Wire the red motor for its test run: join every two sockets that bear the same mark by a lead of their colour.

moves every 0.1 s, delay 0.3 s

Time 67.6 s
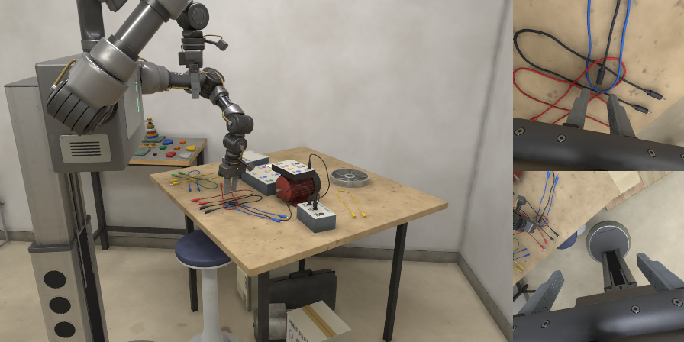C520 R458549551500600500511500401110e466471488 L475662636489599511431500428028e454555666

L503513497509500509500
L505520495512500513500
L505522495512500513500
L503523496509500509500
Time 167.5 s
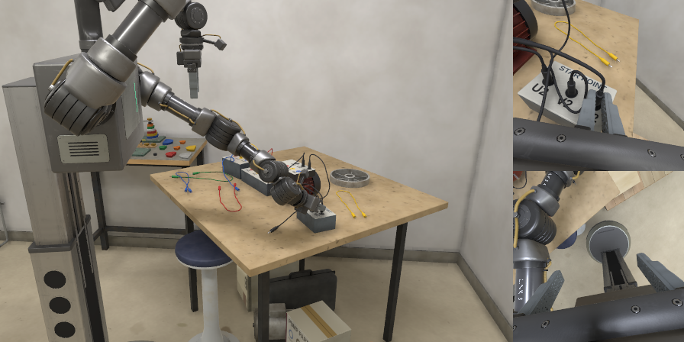C520 R457549551500600500511500401110e466471488 L562656583566552555564500423010e474589595

hold
hold
hold
L501516501
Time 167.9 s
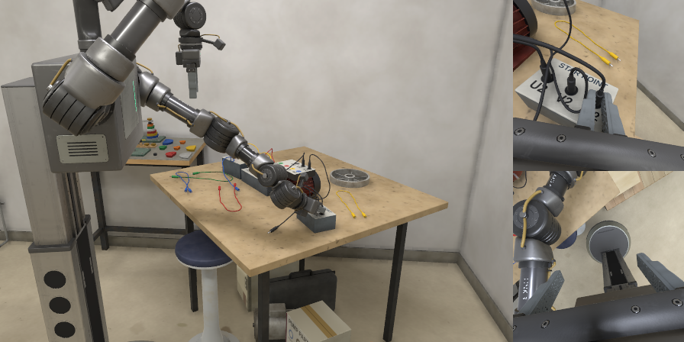C520 R456549551501600500511500401110e466471488 L562658583566550555564500423010e473590591

L501518500
hold
hold
hold
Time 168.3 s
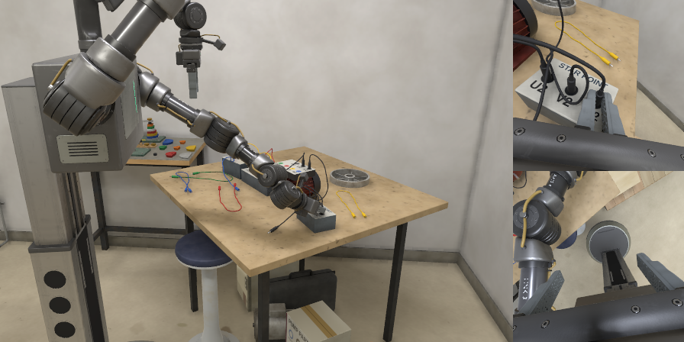C520 R456549551500600500511500401110e466471488 L562658583567550556564500423010e473590591

hold
hold
hold
hold
hold
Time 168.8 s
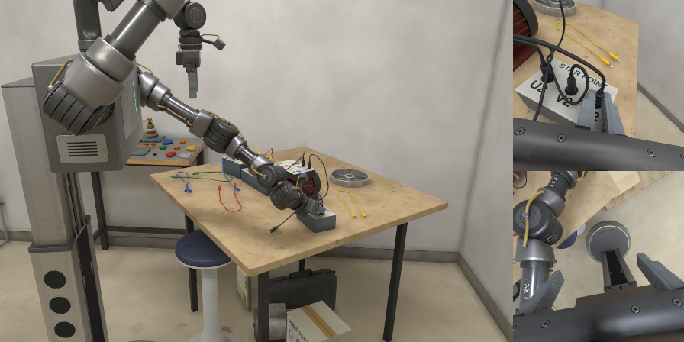C520 R456549551501600500511500401110e466471488 L562658584567549556564500423010e473591590

L501509500
L501502500497501504516
L501500500
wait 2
L497495498
